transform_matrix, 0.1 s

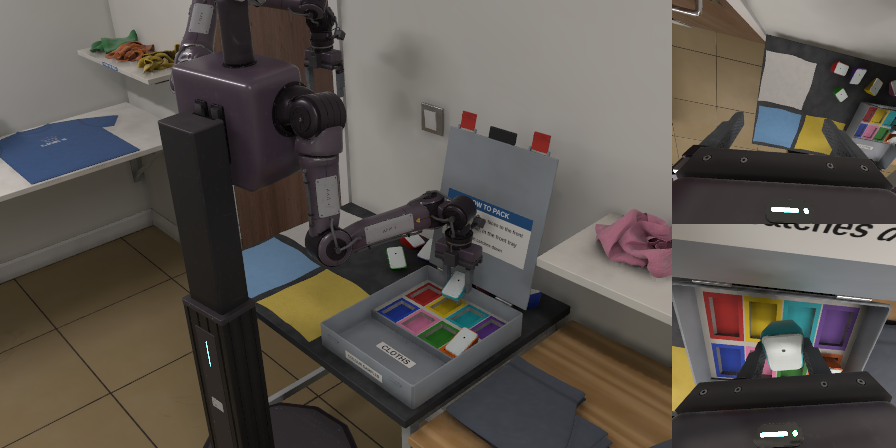R 319 -437 115, 0 0 -100, 6 -100 0, 49. L 491 159 478, 0 0 -100, 0 -100 0, 110. Base. Camera -971 -1297 1137, 62 62 -48, 68 -73 -6
right matrix: 0.998 0.060 0.002 0.319 0.060 -0.998 0.003 -0.437 0.002 -0.003 -1.000 0.115; gripper: 0.049
left matrix: 1.000 0.000 -0.001 0.491 0.000 -1.000 0.001 0.159 -0.001 -0.001 -1.000 0.478; gripper: 0.110
base: 0.000 0.000 0.000

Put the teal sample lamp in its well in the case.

right matrix: 0.997 -0.075 -0.001 0.324 -0.075 -0.997 -0.006 -0.459 -0.001 0.006 -1.000 0.106; gripper: 0.046
left matrix: 1.000 0.000 0.000 0.491 0.000 -1.000 0.000 0.160 0.000 0.000 -1.000 0.478
